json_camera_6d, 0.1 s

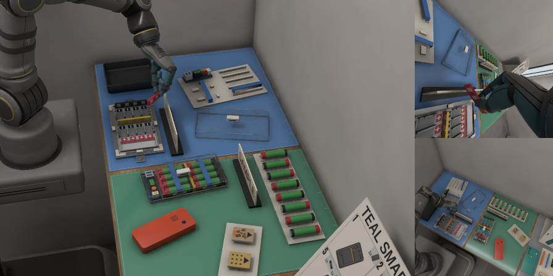R -116 -115 1546, -19 89 41, 80 39 -45, 0, tips 13 31 104, 14 45 105, 5 37 54. Base. Camera 1043, 1 -75 -66
{"arm": {"position": [-0.116, -0.115, 1.546], "rotation": [0.562, -0.244, 0.790, 0.804, 0.386, -0.453], "gripper": 0.000, "thumb": [0.013, 0.031, 0.104], "index": [0.014, 0.045, 0.105], "middle": [0.005, 0.037, 0.054]}, "base": [0.000, 0.000, 0.000]}

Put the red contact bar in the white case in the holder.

{"arm": {"position": [-0.139, -0.089, 1.529], "rotation": [0.766, -0.101, 0.635, 0.580, 0.534, -0.615], "gripper": 0.000, "thumb": [0.014, 0.039, 0.102], "index": [0.015, 0.038, 0.103], "middle": [0.005, 0.037, 0.054]}, "base": [0.000, 0.000, 0.000]}
